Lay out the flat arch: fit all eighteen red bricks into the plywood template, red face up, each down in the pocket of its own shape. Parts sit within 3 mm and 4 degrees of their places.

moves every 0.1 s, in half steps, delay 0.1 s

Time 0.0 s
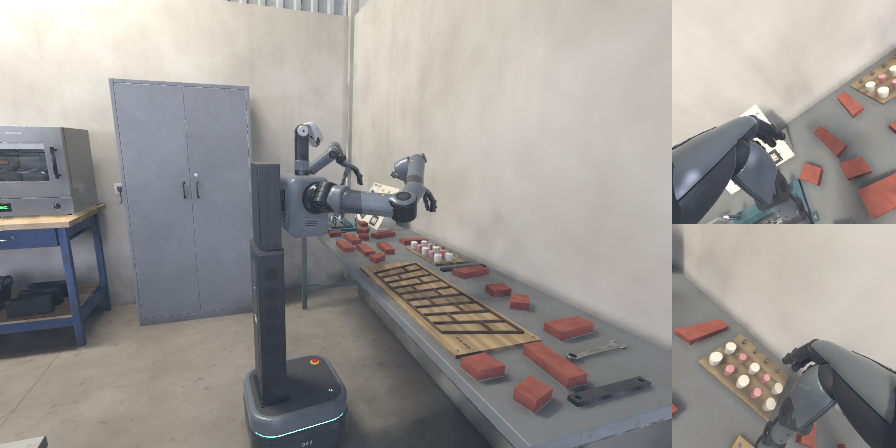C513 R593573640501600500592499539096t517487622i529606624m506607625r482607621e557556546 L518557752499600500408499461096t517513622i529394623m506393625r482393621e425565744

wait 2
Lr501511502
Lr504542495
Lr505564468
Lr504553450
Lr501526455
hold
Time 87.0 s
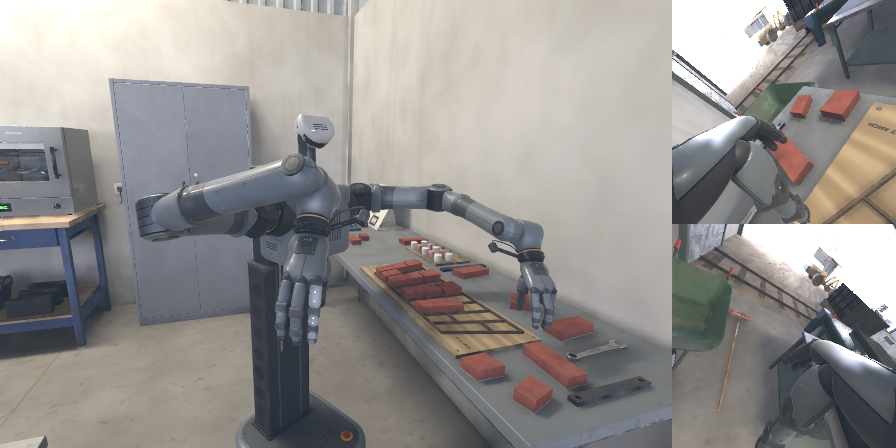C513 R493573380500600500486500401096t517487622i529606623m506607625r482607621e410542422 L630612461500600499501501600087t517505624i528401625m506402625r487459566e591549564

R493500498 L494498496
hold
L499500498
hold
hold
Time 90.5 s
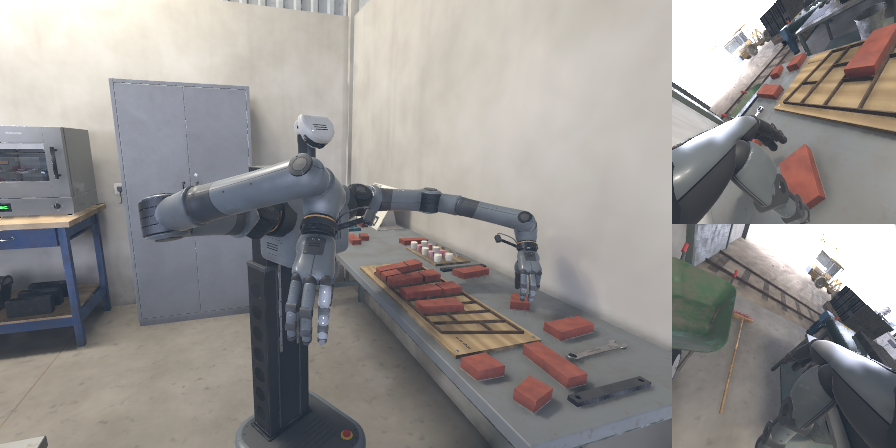C513 R494573380500600500488500401096t517487622i529606623m506607625r482607621e411542422 L657625523500600500520500598086t517504624i528401625m506402625r487459566e589556584

L500534506t500492500i499509500m500509500
L501520502t500492499i499509499m500510500
Lt500497500i499508500m500505500
Lt500498500i500499500m500501500
L500500500t500489501i500502501m500504500r500500497
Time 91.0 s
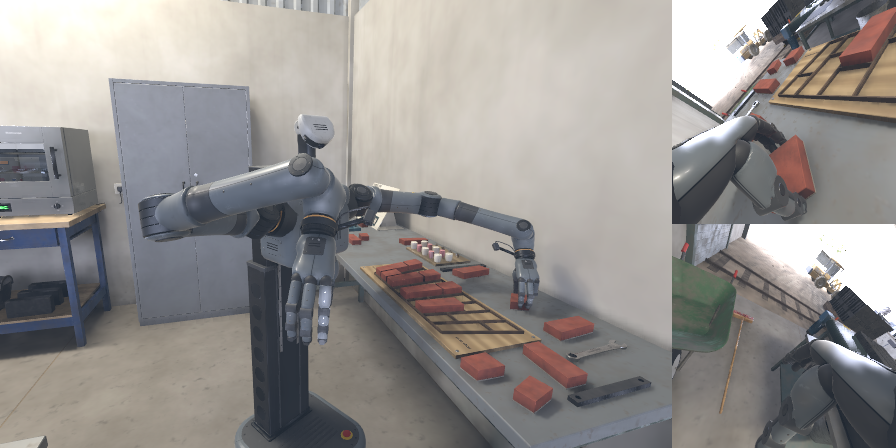C513 R494573380500600500488500401096t517487622i529606623m506607625r482607621e411542422 L657631524500600499520501598071t517498623i527410625m506410625r487459567e588559584

L500496500t501479500i500506501m500508499
L500474500t501478500i499509501m500509499r500500497
L497446497502498499500t501479499i499510500m500511499r500500497
L489426487502482499500r500500497e493452536
L476424474500464500500r500500497e486440551
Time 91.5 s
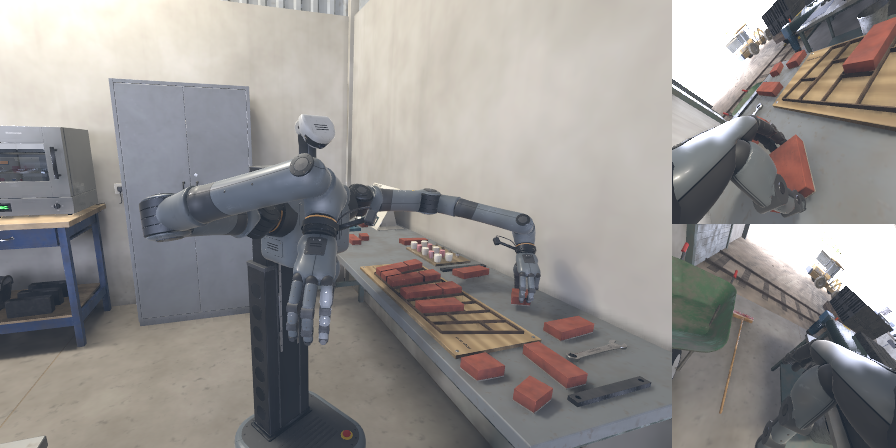C513 R495573380500600500488500401096t517487622i529606623m506607625r482607621e411542422 L657624524501600500517500599069t517495624i528410625m506410625r487459563e588557586

L467444465500448500500r500500497
L460466459501438502500
L461482454499438503500r500499497
L464488455498440501500
L464494457500442500500
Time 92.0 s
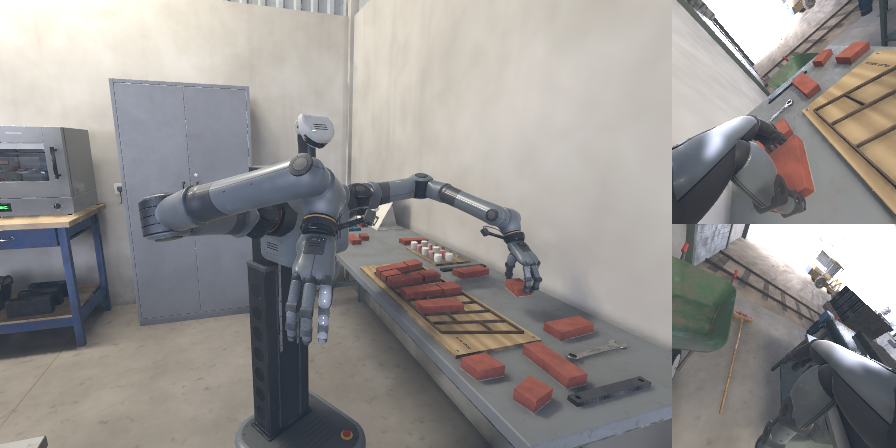C513 R494573380500600500488500401096t517487622i529606623m506607625r482607621e411542422 L648613513500600501467499594069t517495624i528410625m506410625r487459559e583543599

L464496455498442501500r500499498
L464496455498442501500
L461498454500436500500
L462500452500432500500
L462498450497432499500
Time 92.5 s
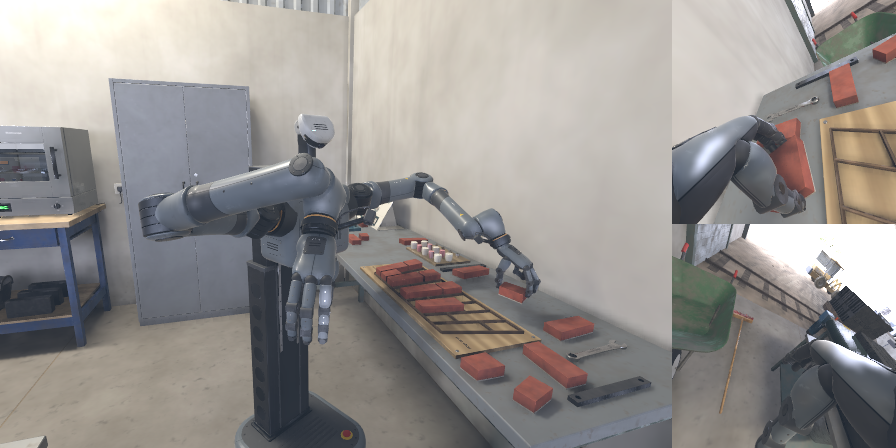C513 R494573380500600500488500401096t517487622i529606623m506607625r482607621e411542422 L638612501499600501421499561069t516495624i528410625m506410625r486458556e583543598

L462498450500430500500e527520436
L462502450500430500500e527518419
L462504450500432500500
L463508453502434499500
L464514457503440501500
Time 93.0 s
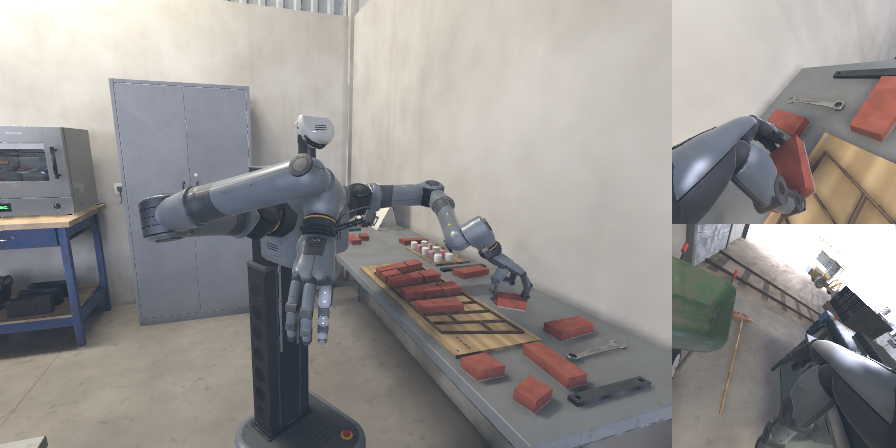C513 R494573380500600500487500401096t517487622i529606623m506607625r482607621e411542422 L627613487500600499400500502069t516495624i528410625m506410625r486458556e589549581

L472524467501452502500
L482526479500468500500
L490516491502484499500
hold
hold
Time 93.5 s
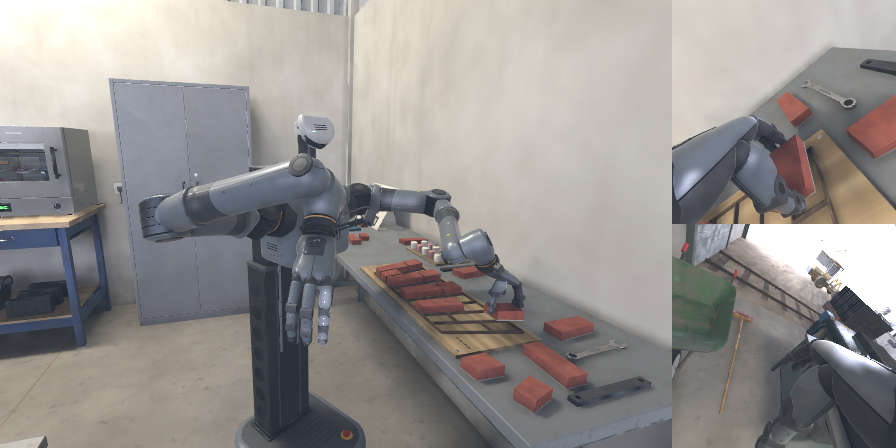C513 R494573380500600500488500401096t517487622i529606623m506607625r482607621e411542422 L622618481500600500405500470069t516495624i528410625m506410625r486458556e591555564

hold
hold
hold
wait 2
L496516501
L494534500502498499500
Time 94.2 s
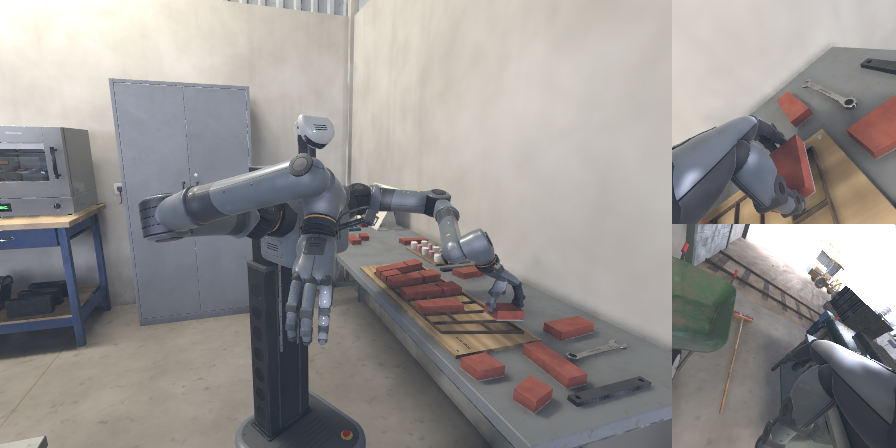C513 R494573380500600500488500401096t517487622i529606623m506607625r482607621e411542422 L622618481500600500405500470069t516495624i528410625m506410625r486458556e591555564

L496536499
L499526498t502485500i500507500m500508499
L500520500t501495500i500502500m500503500
L498516501t500501500i500499500m500499500
L498508501t499501500i500499500m500499500
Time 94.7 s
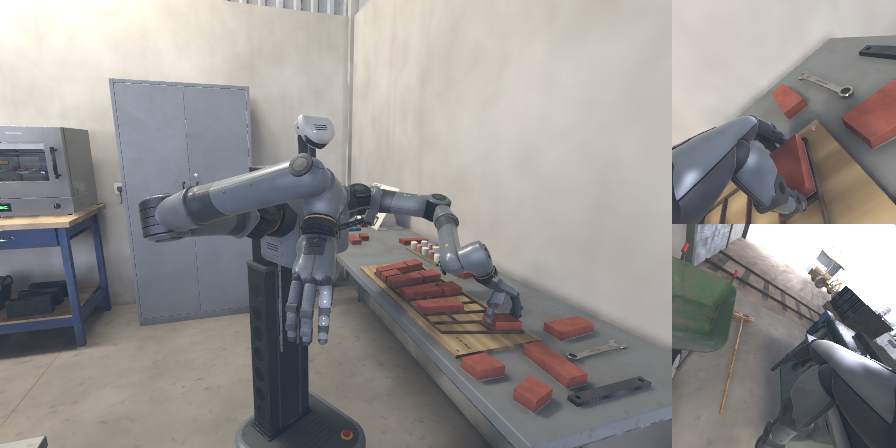C513 R494573380500600500488500401096t517487622i529606623m506607625r482607621e411542422 L621627481500600501405500469070t517496624i528409625m506410625r486458556e590559562

L500502500t499501500i500498500m500498500
hold
hold
L500472500i500501500e501478504
L497442497500504500500t500499500m500502500r500502510
L481432477500524500500t501498500i500501500m500501500
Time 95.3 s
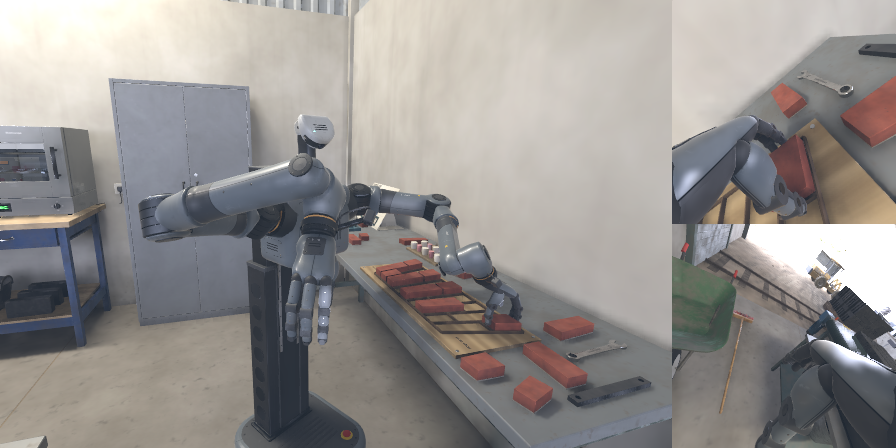C513 R494573380500600500488500401096t517487622i529606623m506607625r482607621e411542422 L621626481500600501405500469074t516498624i528407625m506407625r486458556e590558562

L466440457501544502500t501491500i500503500m500505499r500501507
L456456439500558500500t501500500i500501500m500501500r500500503
L449476431500566500500t500496500i500502500m500503500
L448490429498570501500t500504500i500500499m500499501e501492491
L448496427498570501500m500499500e502492487
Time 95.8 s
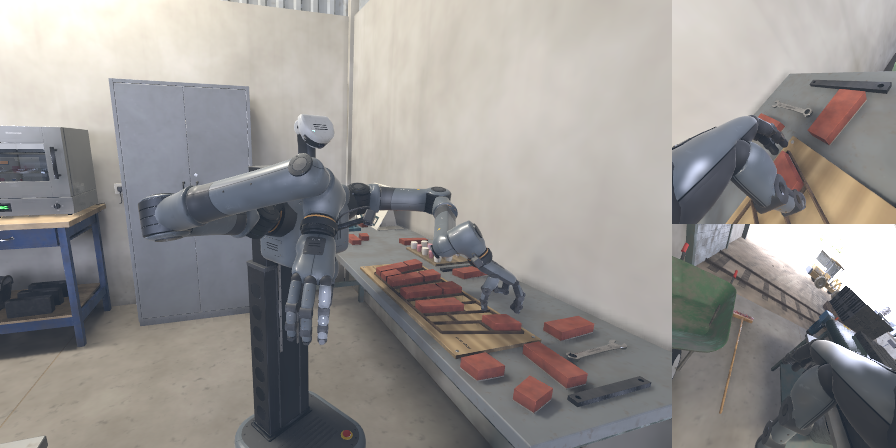C513 R494573380500600500488500401096t517487622i529606623m506607625r482607621e411542422 L612612468500600502401500511067t517494624i528410625m506410625r487460566e591553562

L448500427498570501500
L448502427498572501500i500500501
L448502427498570501500i500500501
L448506429498570501500
L449516431498568501500e495504460
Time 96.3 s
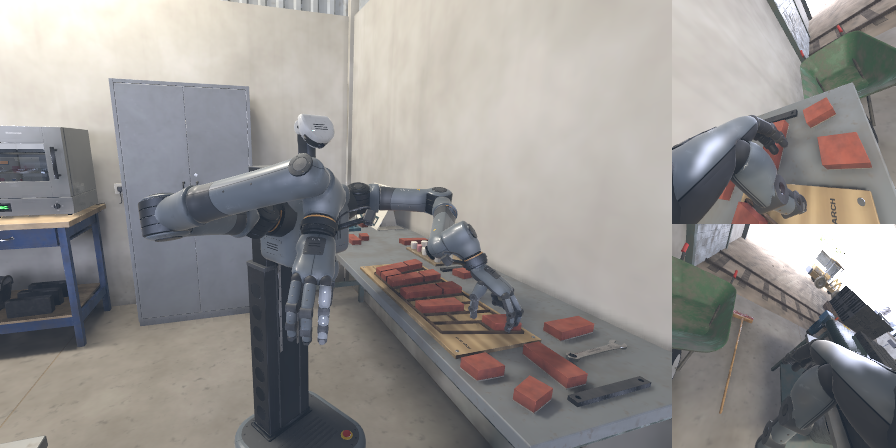C513 R494573380500600500488500401096t517487622i529606623m506607625r482607621e411542422 L598612449501600501429500570070t517496624i528410625m506409625r487460566e590553556

L455528435498562501500
L467540452498546501500
L480546473498528501500
L492534490
L499512498498502501500
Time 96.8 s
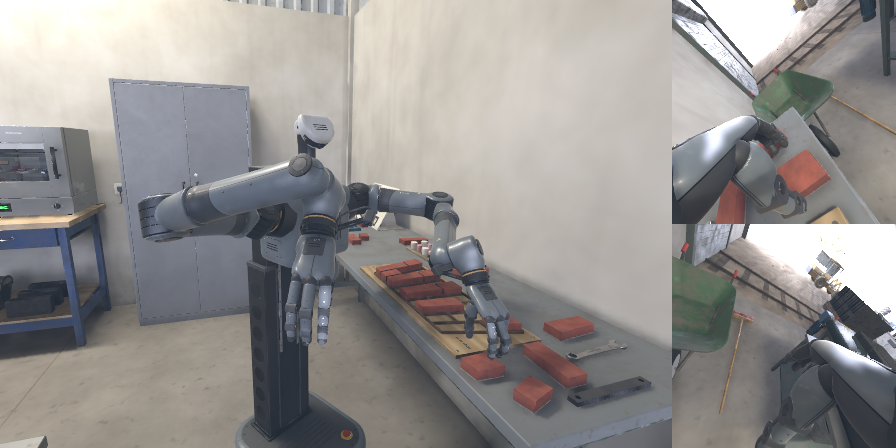C513 R494573380500600500488500401096t517487622i529606623m506607625r482607621e411542422 L587620434501600501470499595070t517496624i528410625m506409625r487460566e588556547

hold
hold
L506520498t500499500i500501500m500502500
L511540494501498502500t500498500
L509546497t500490500i500504500m500505500r500500498
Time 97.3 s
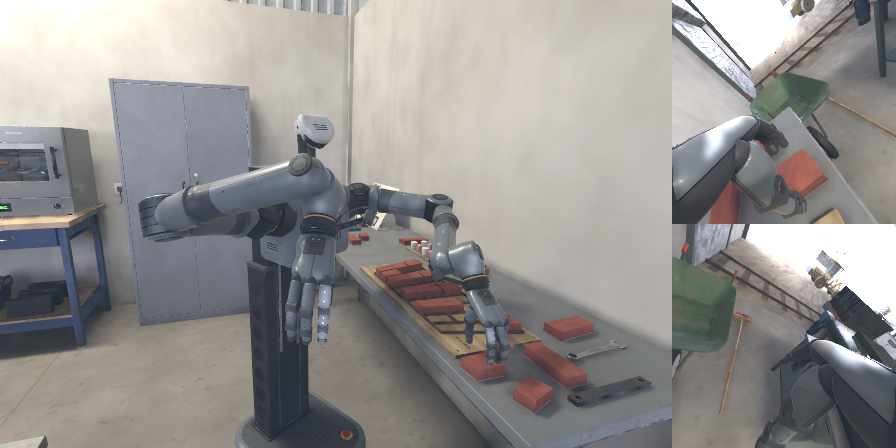C513 R494573380500600500488500401096t517487622i529606623m506607625r482607621e411542422 L588623434501600500471500596070t517496624i528410625m506410625r487460566e588558546

L504536499t500497500r500500501
L500520500t500494500i499508500m500509500r500500501
Li499510500m500505500
Li500505500m500505500
Lt500502500i500500499m500501500
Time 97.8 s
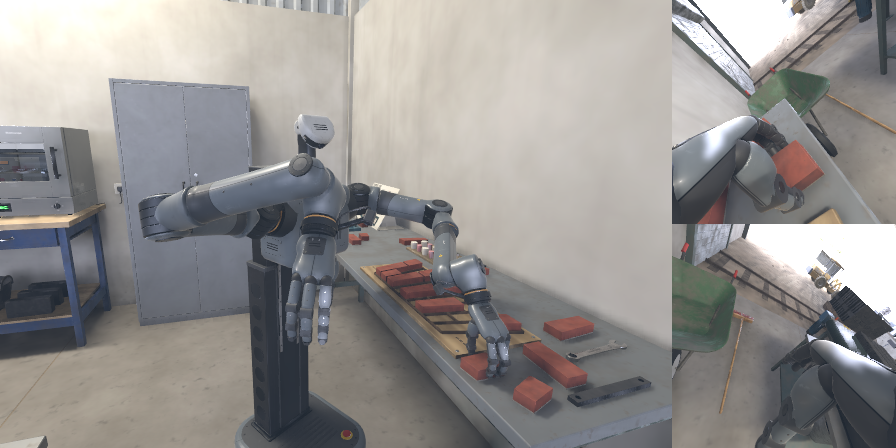C513 R494573380500600500488500401096t517487622i529606623m506607625r482607621e411542422 L589631433500600500470500596055t517489624i527418625m506417625r487460567e587562545

L501496502t500492499i500503499m500505499r500500498
L501478502t501482498i499508499m500508498r500500497e503484501
L498454501t501476496i499511499m500512497e504468507
L498434501t501478497i499511499r500500497
L498426501t501476496i499514499m500514497r500500497
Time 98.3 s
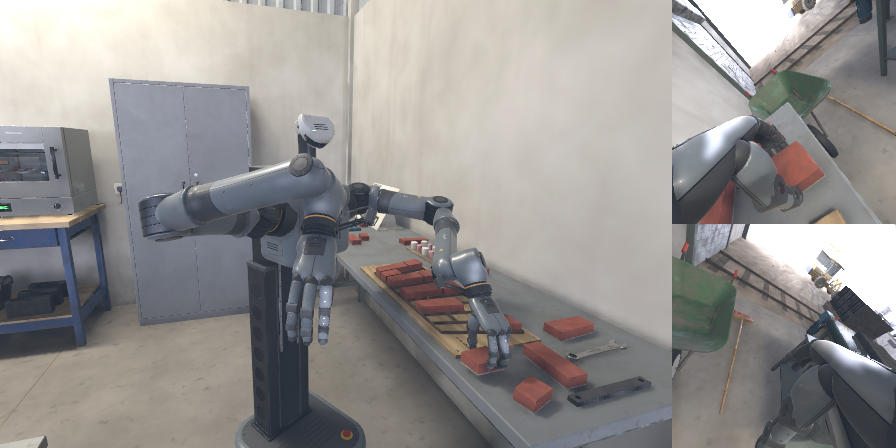C513 R494573380500600500488500401096t517487622i529606623m506607625r482607621e411542422 L589625433500600500470500595052t517487624i527419624m506419624r487460564e587559545

L500432500498500501500
L500446500t502476496r500500497
L498470501i499513498
hold
L500498500r500499497
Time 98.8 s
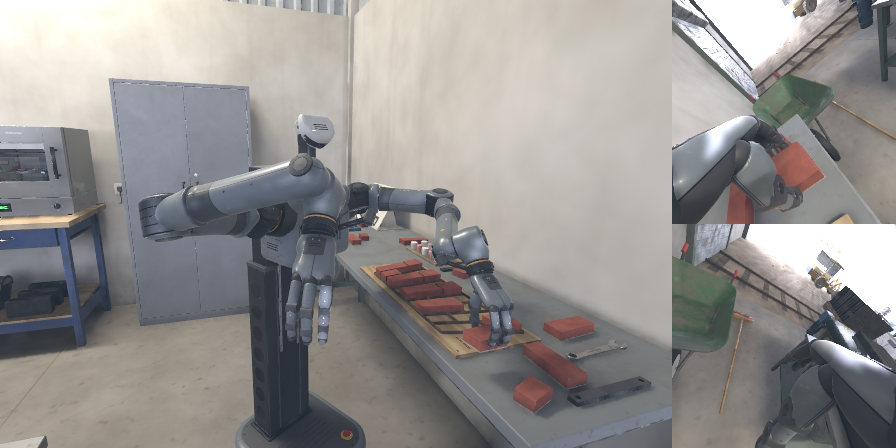C513 R494573380500600500488500401096t517487622i529606623m506607625r482607621e411542422 L589612433500600499470500595051t516488624i527420625m506420624r487460560e588552547

hold
hold
B500500505
Lt503475496r500499499 B500500516
B500500529
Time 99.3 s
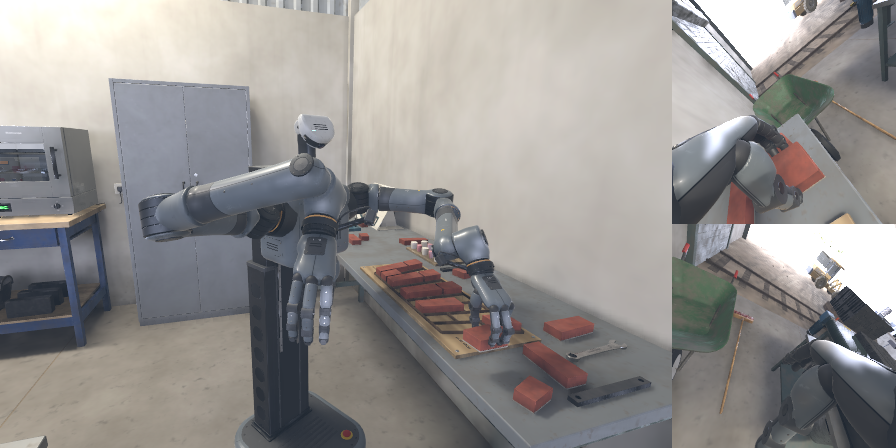C513 R495573380500600500488500401096t517487622i529606623m506607625r482607621e411542422 L589612434500600500469500595051t516488624i527421625m506420624r487459557e588552547

R503498503 L504498505 B500500541
R506498504 B500500551
B499500560
L501498502 B499500566
R501498502 B500500571
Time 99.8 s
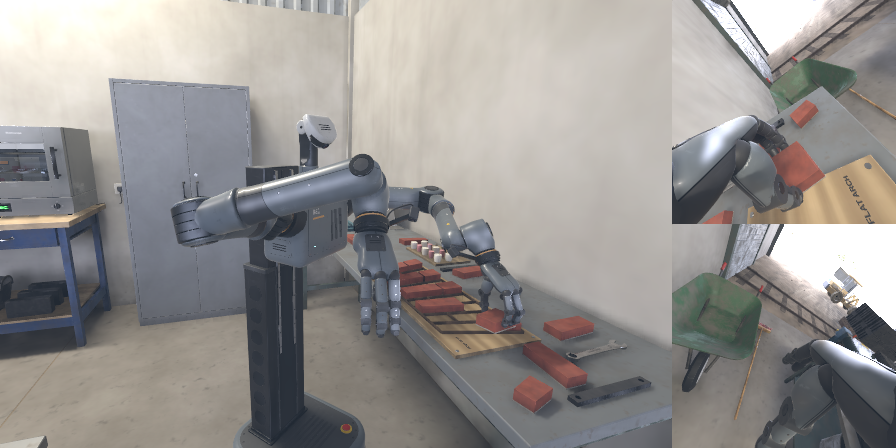C513 R524573388500600500506500400096t517487622i529606623m506607625r482607621e431542415 L607612459500600500453500588051t517488624i527421625m506420624r486458557e585552567

B500500575
L501500502 B499500579
B499500580
B500500578
B500500574
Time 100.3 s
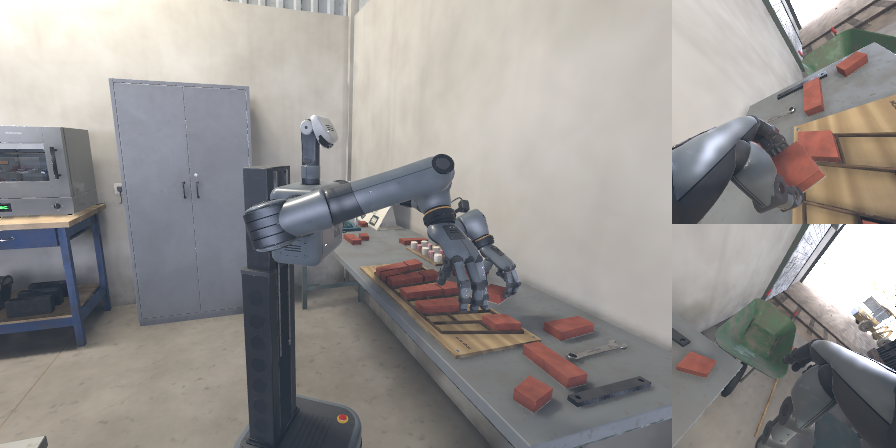C513 R565573412500600500534500406096t517487622i529606623m506607625r482607621e468542411 L624612503500600499430500571051t517488624i527421625m506420624r486458557e573552601

B500500569
B499500563
B499500554
L497496499 B500500545
R495500498 B500500534
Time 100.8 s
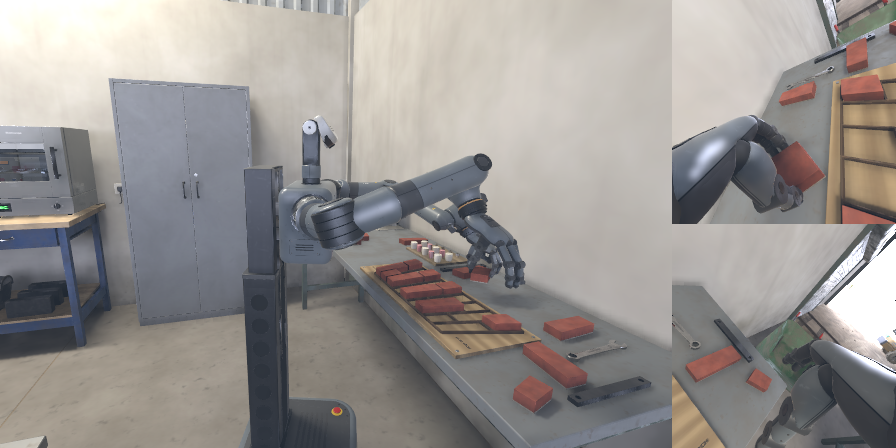C513 R593573440500600500556500417096t517487622i529606623m506607625r482607621e500542416 L629612542500600499415500552051t517488624i527421625m506420624r486458557e554552626

L501498496502500499500 B500500523
B500500512
R498498494 L498496494
hold
R497500499
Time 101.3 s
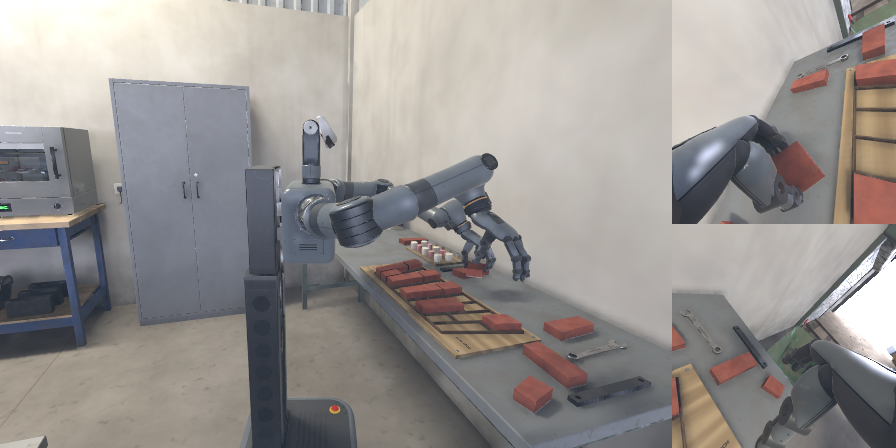C513 R599573447500600500561500421096t517487622i529606623m506607625r482607621e509542419 L628612551500600500412500547051t517488624i527421625m506420624r486458557e548552632

hold
hold
L497498497500502500500
L490498478500514500500
L480496454500530500500
L470496432500544500500
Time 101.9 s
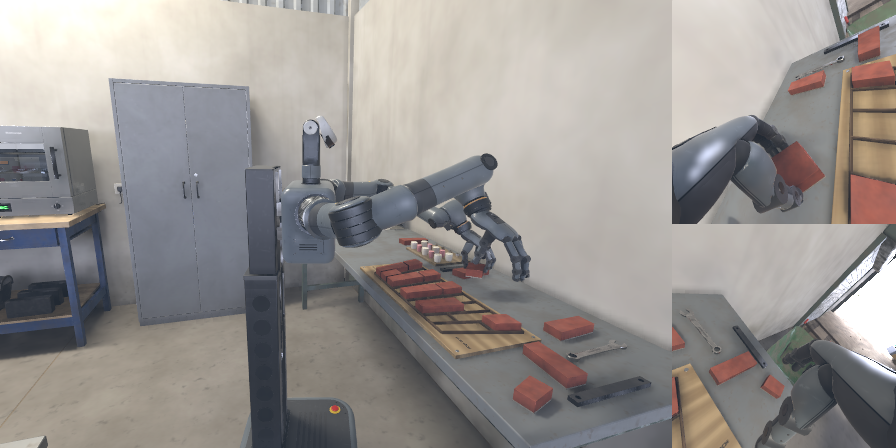C513 R598573447500600500561500420096t517487622i529606623m506607625r482607621e509542419 L627612549500600500414500551051t517488624i527421625m506420624r486458557e548552631

L465498415500556500500
L461500404500562500500
L458500400500564500500
L459504406500562500500e520512434
L465510415499556498500e518514430
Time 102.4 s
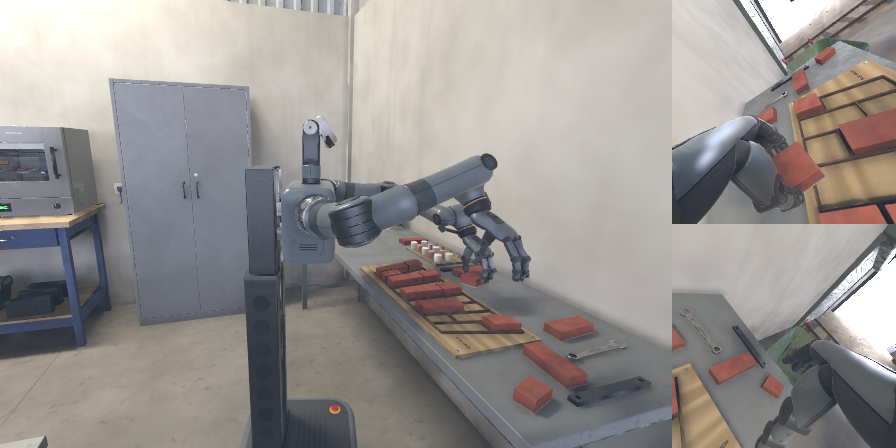C513 R598573447500600500561500420096t517487622i529606623m506607625r482607621e509542419 L618612526500600500450500587051t517488624i527421625m506420624r486458557e554554619

L472522436499542498500e510522444
L482528460500528500500e504524461
L492518482e504512475
L497506497500504500500e499506496
Le499498503
